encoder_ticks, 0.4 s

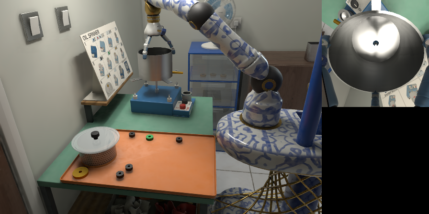R joints 0 45 -62 59 39 95 -60, 535 -257 284, 0 0 -100, 98 18 0, 142, tips 0 -90 141, 81 46 139, -78 45 141. Torso joints 452. Base. Camera 280 945 594, 17 -88 -44, -98 -18 -4
2043,2555,1339,2721,2489,3129,1367,142,0,-90,141,81,46,139,-78,45,141,452,0,0,2048

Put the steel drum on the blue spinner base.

2014,2563,1351,2814,2488,3045,1347,142,2,-51,150,32,15,149,-34,18,150,452,0,0,2048
